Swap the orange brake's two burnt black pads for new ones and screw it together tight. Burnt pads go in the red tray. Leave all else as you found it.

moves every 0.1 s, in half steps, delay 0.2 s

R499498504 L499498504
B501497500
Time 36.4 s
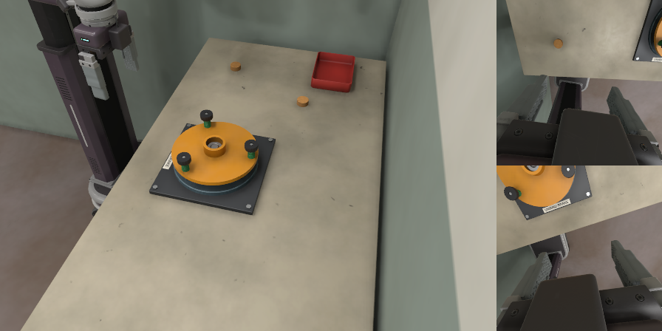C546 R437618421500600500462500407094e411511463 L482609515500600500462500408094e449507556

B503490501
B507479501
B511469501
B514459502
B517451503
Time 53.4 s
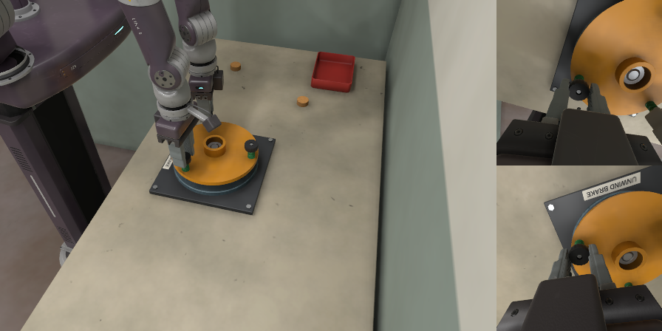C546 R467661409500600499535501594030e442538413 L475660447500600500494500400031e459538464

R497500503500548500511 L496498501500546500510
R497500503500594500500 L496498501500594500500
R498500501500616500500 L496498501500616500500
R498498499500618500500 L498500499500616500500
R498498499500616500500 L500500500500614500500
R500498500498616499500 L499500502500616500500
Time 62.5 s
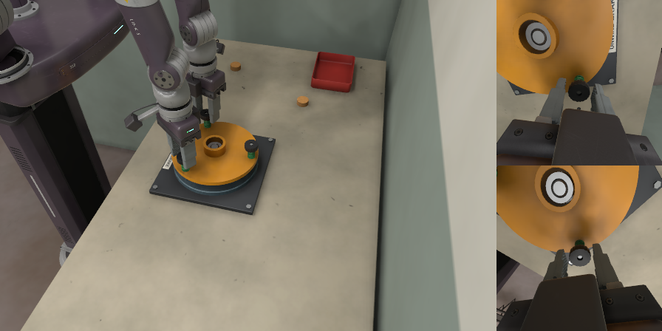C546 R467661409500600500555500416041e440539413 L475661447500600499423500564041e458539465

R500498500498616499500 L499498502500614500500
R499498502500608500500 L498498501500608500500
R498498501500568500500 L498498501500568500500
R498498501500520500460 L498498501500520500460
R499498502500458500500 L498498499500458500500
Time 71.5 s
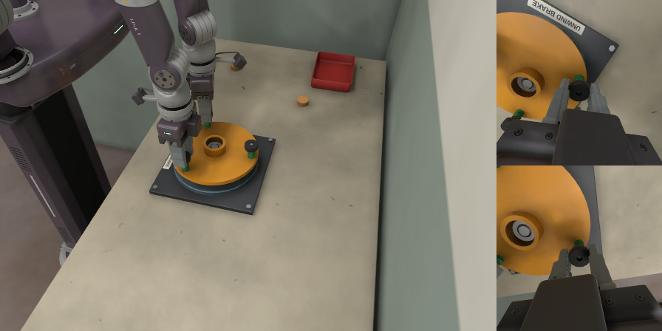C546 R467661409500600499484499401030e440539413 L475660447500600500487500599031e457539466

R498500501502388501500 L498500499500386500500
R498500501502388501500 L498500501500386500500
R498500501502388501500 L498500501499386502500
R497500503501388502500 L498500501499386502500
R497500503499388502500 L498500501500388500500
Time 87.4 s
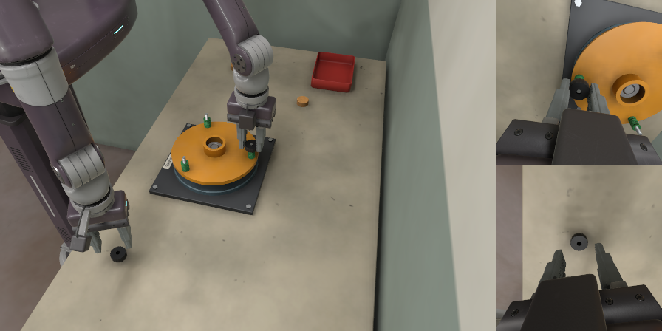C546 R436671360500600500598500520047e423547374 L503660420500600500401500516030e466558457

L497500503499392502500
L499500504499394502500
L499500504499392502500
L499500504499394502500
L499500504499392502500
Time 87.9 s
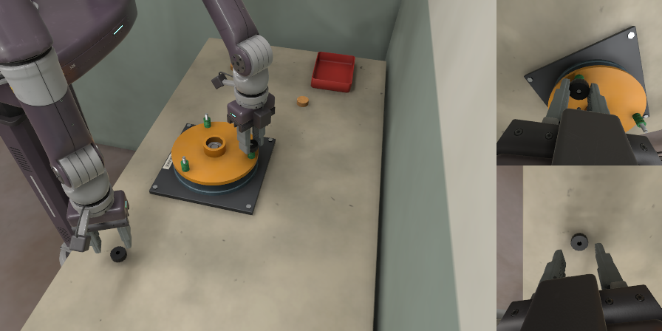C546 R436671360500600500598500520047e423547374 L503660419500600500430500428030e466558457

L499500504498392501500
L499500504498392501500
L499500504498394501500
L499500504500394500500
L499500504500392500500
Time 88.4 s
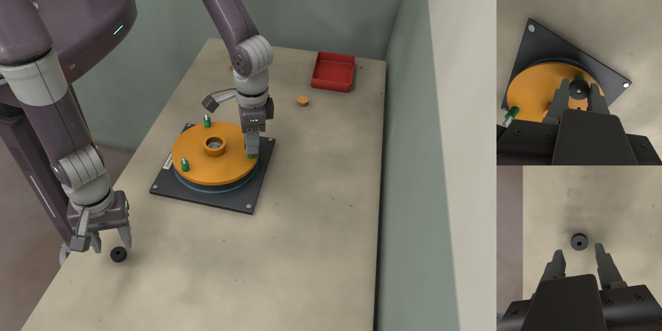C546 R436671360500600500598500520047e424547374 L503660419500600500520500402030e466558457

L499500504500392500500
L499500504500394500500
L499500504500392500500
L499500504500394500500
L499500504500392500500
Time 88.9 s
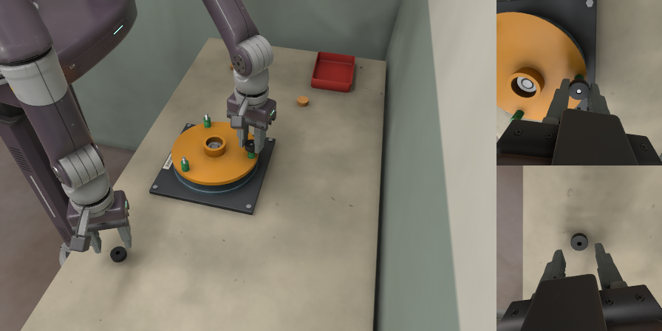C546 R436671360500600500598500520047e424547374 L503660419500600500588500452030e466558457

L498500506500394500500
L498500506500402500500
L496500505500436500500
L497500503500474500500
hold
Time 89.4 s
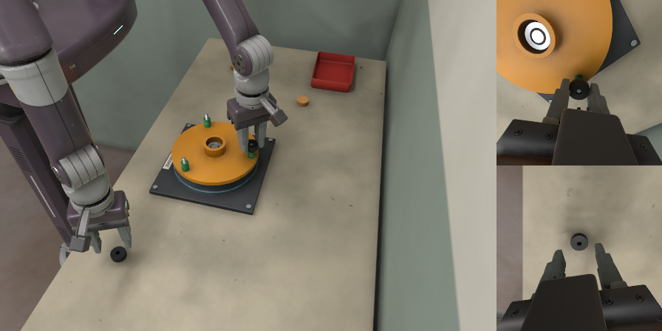C546 R436671360500600500598500520047e424547374 L503660419500600500587500549030e466558457

hold
L496500505500548500511
L496500505500594500500
L499500504498616499500
L499498502498616499500
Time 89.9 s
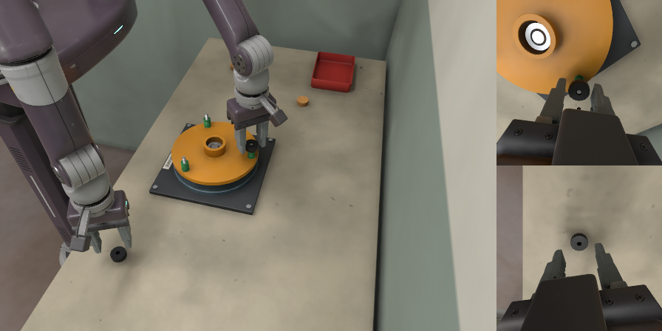C546 R436671360500600500598500520047e424547374 L503660420500600500590500544041e466558457

L499498502500616500500
L499498502501614498500
L499498502498614499500
L499498502498616499500
L499498502500616500500
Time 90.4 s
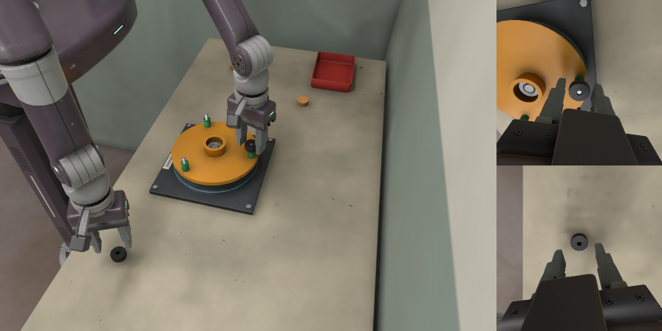C546 R436671360500600500598500520047e423547374 L503661420500600500583500444041e466558457

L499498504501616498500
L499498504500614500500
L498498501500616500500
L499498502500616500500
L499498504500614500500
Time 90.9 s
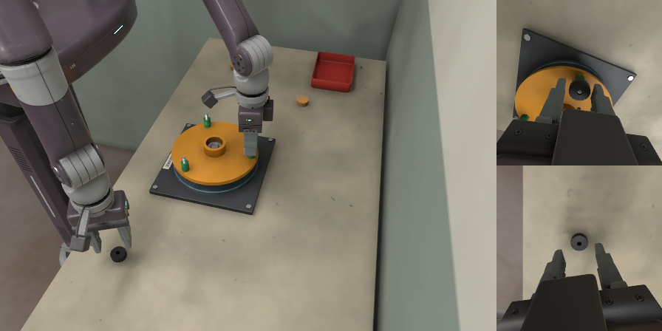C546 R436671360500600500598500520047e423547374 L503661420500600500483500401041e466558458

L499498504500614500500
L498498501499614498500
L498498501499616498500
L499498502500614500500
L499498502500614500500
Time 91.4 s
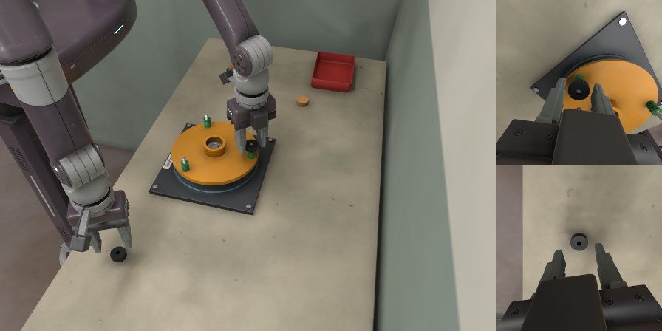C546 R436671360500600500598500520047e423547374 L503661420500600500410500456041e466558458

L499498502501616498500
L499498504501616498500
L499498504500614500500
L499498504500614500500
L499498502498614499500
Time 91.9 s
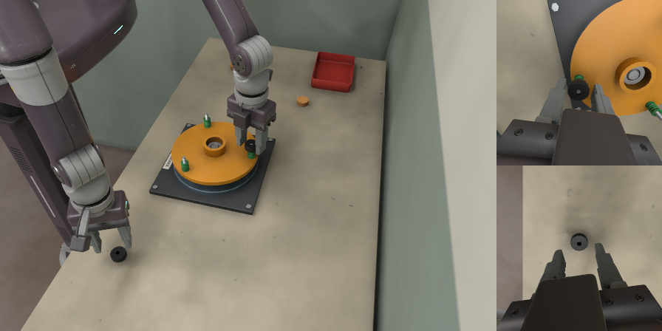C546 R436671360500600500598500520047e424547374 L503661420500600500417500555041e466558457

L498498501498616499500
L499498502501614498500
L499498504501614498500
L499498502500608500500
L499498502500570500500
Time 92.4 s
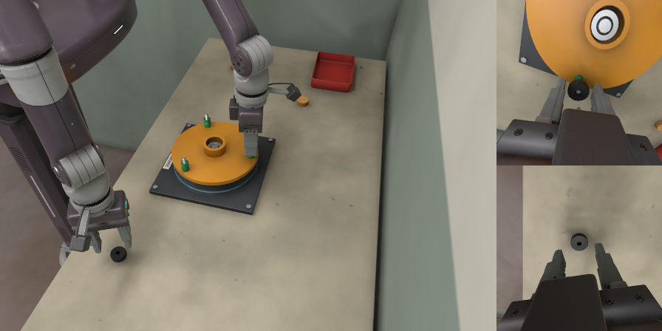C546 R436671360500600500598500520047e424547374 L503661420500600500506500600041e466559458

hold
L497498503
hold
L497498503498492499460
L499498502498454499500
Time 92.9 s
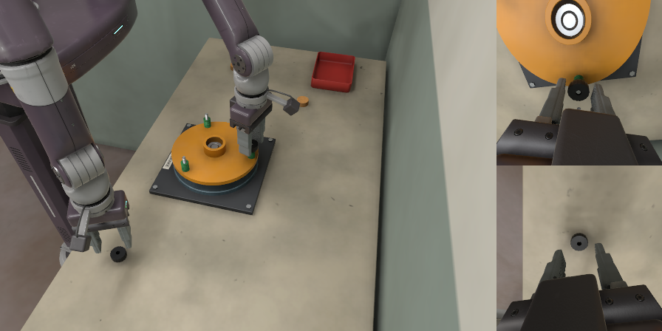C546 R436671360500600500598500520047e424547374 L503661420500600500554500584041e466559457

L499498502500412500500
L499498502499388502500
L501498502499384502500
L501498504500384500500
L501498504500386500500
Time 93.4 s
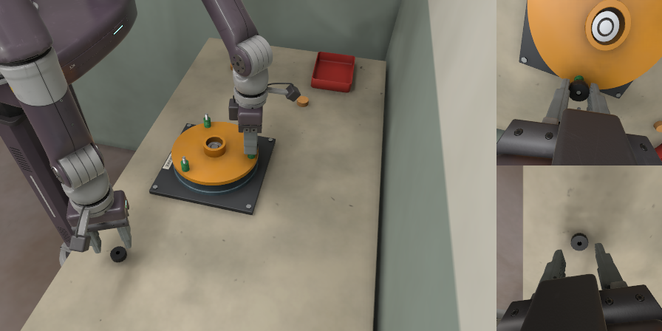C546 R436671360500600500598500520047e423547374 L503661419500600500494500600030e466558458

L501498504500386500500
L501498504500386500500
Re499502502 L498498506500384500500e505496497
L498498506500384500500
L498498506500384500500
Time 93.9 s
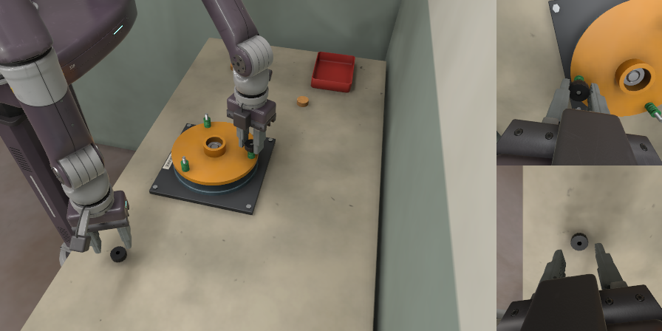C546 R436671360500600500598500520047e424547375 L503661419500600500411500546030e466559457

L498498506500384500500
L498498506500384500500
L498498506500384500500
L496498505500384500500
L496498505500386500500
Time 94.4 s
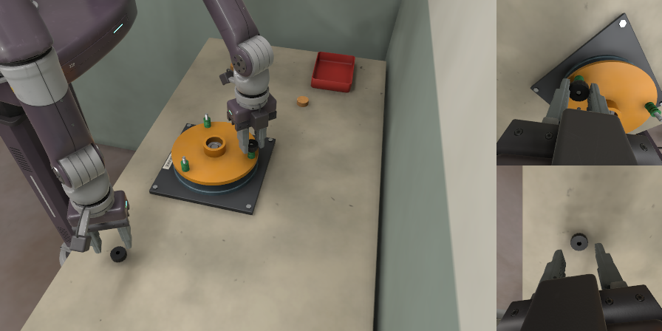C546 R436671360500600500598500520047e423547375 L503661419500600500411500455030e467558457

L496498505499386502500
L496498505499384502500
L495498505499384502500
L495498505499386502500
L495498503499384502500
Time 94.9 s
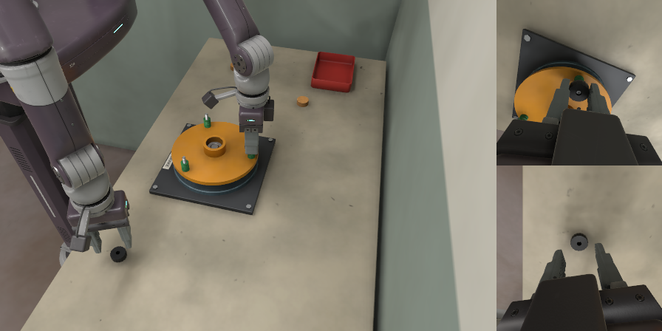C546 R436671360500600500598500520047e423547375 L503660419500600500505500400030e467558457

L495500503499386502500
L495500503498386501500
L495500503498384501500
L498500501500384500500
L498500501500384500500
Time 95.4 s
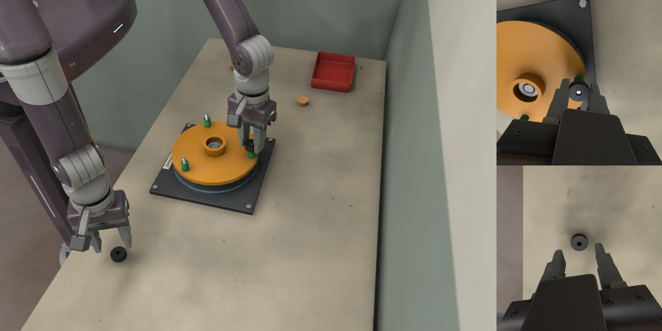C546 R436671360500600500598500520047e423547375 L503660420500600500588500453030e467558457

L498500501500384500500
L498500501500392500500
L498500501498430499500
hold
L499500502
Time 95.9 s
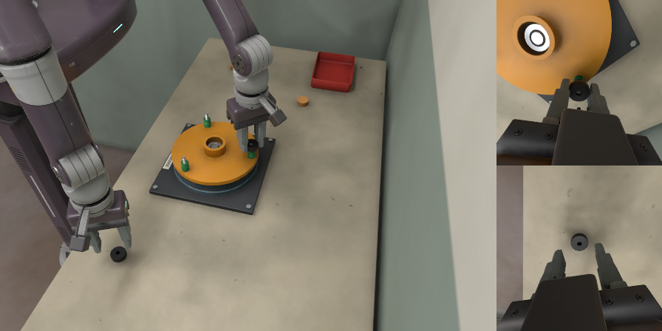C546 R436671360500600500598500520047e423547375 L503660420500600500587500549030e467558457

hold
L499500502500508500511
L499500502500546500500
L499500502500590500500
L499498502498612499500
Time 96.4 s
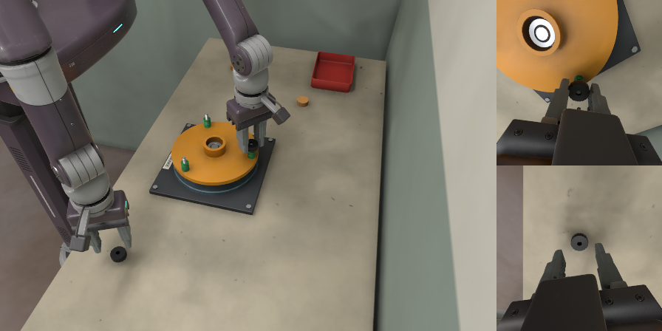C546 R436671360500600500598500520047e423547375 L503660420500600500587500549041e467558457

L497498503498616499500
L497498503500616500500
L497498503500614500500
L499498502500616500500
L499498502500616500500
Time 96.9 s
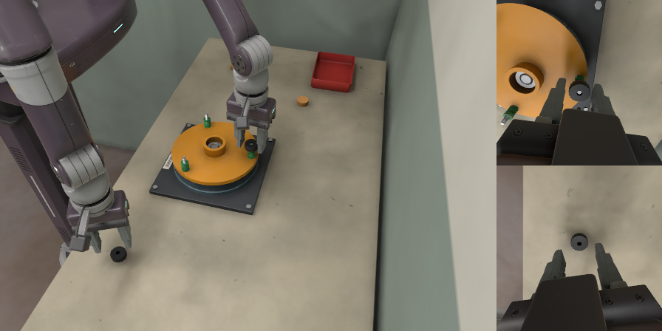C546 R436671360500600500598500520047e423547375 L503661420500600500593500462041e467558457

L499498502500616500500
L499498504498614499500
L499498504498614499500
L499498504501616498500
L499498502501616498500
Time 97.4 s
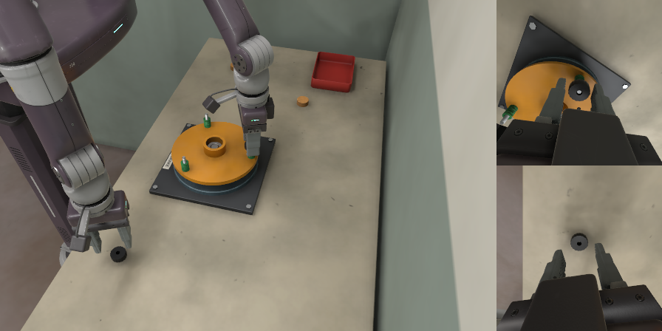C546 R436671360500600500598500520047e423547375 L503661420500600499504499400041e467558457

L498498501500616500500
L497498503500614500500
L499498504501614498500
L499498502501614498500
L499498502500616500500
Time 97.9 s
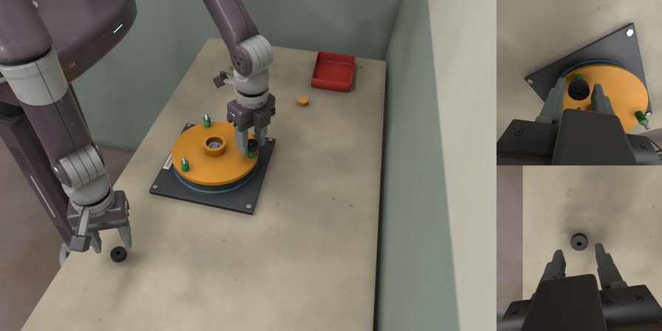C546 R436671360500600500598500520047e423547375 L503661420500600500416500446041e467558457

L499498502500616500500
L499498504500614500500
L497498503500614500500
L498498501498616499500
L499498502498614499500
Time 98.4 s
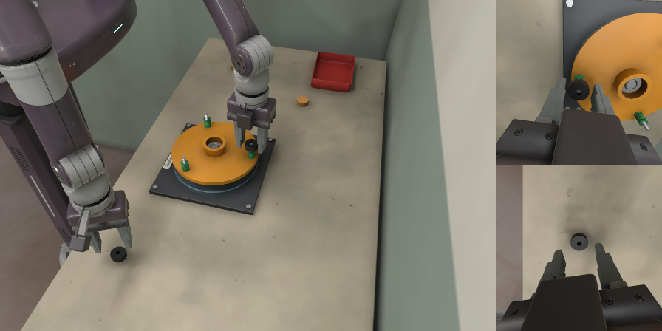C546 R436671360500600500598500520047e423547375 L503661420500600500411500546041e467558457

L499498504501614498500
L499498504501616498500
L499498502498616499500
L499498502498616499500
L499498502500606500500
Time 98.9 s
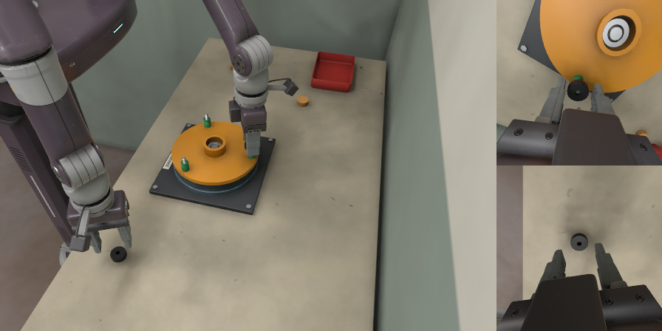C546 R436671360500600500598500520047e423547375 L503660420500600500495500600041e466558457

L499498502500568500500
hold
L497498503498504499500
hold
hold
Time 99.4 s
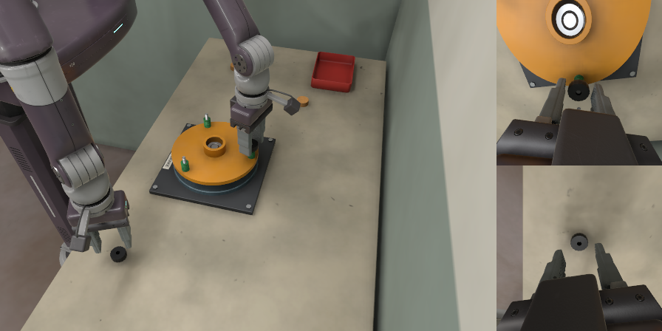C546 R436671360500600500598500520047e423547375 L503661419499600500554500584041e467558457

L499498502500454500460
L499498502500408500500
L499498502500386500500
L499498504500384500500
L499498504500384500500
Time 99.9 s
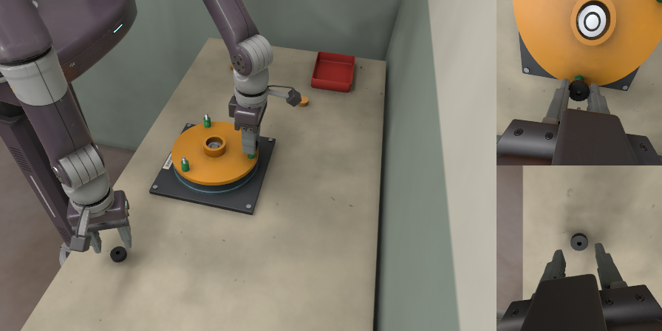C546 R436671360500600500598500520047e423547375 L503660419500600499515501599030e466558458

L499500504499384502500
L499500504499384502500
L499500504499384502500
L499500504501384502500
L499500504501384502500
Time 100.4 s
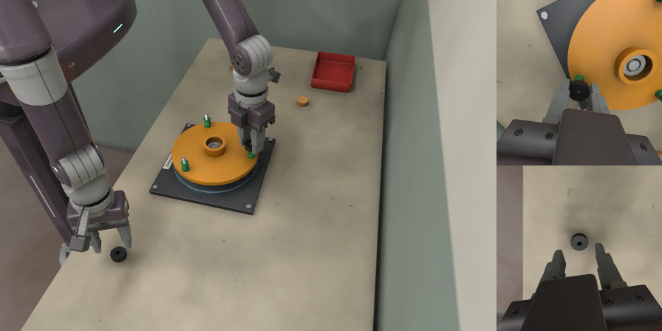C546 R436671360500600500598500520047e423547375 L503660419500600499429501571030e466558458

L498500506499386502500
L498500506499384502500
L498500506499384502500
L496500505499384502500
L496500505499384502500
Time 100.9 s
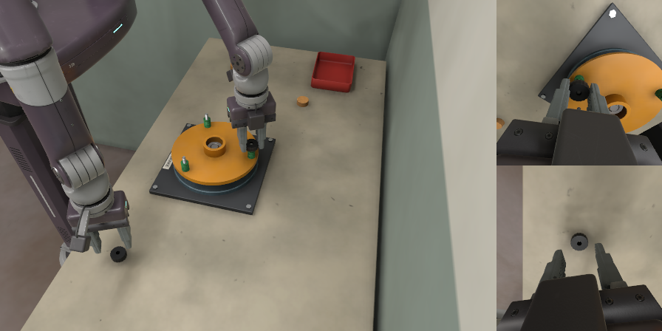C546 R436671360500600500598500520047e423547375 L503660419501600500403501475030e466558457

L496500505499384502500
L496500505498384501500
L497500503498386501500
L497500503498386501500
L497500503498384501500
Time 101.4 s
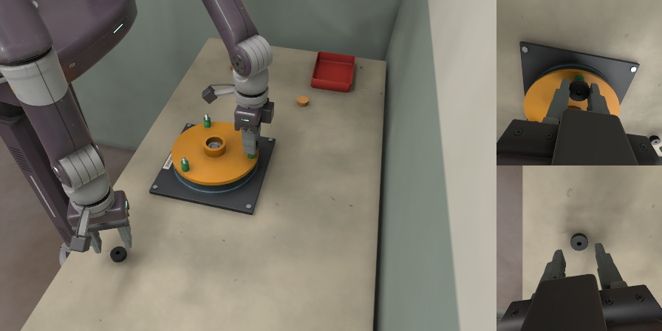C546 R436671360500600500598500520047e423547375 L503660419501600500484500401030e466558457

L497500503498384501500
L497500503498384501500
L497500503498384501500
L497500503498386499500
L497500503500386500500
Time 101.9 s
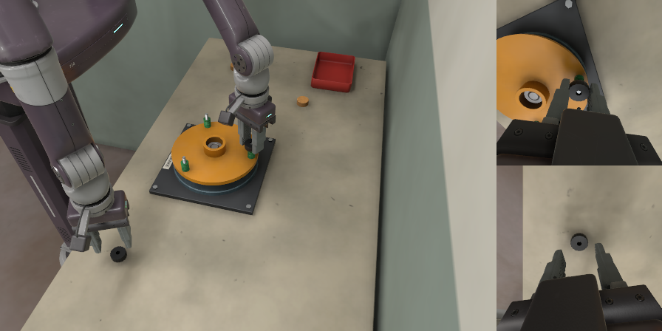C546 R436671360500600500598500520047e423547375 L503660420500600500577500437030e466558457

L497500503500386500500
L497500503500384500500
L497500503500390500500
L498500501500430500500
L499500502500472500500
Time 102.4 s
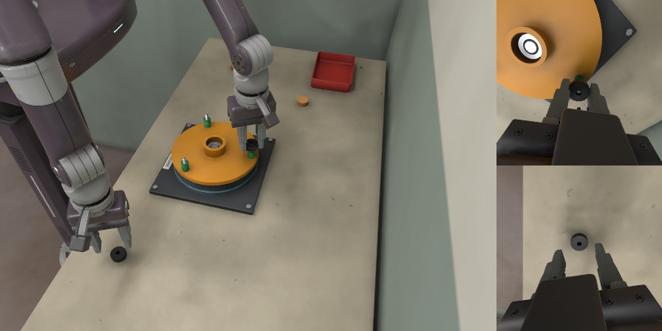C546 R436671360500600500598500520047e423547375 L503660420500600500594500534030e466558458

hold
hold
L499500504500548500511
L499500504500594500500
L499500502500616500500
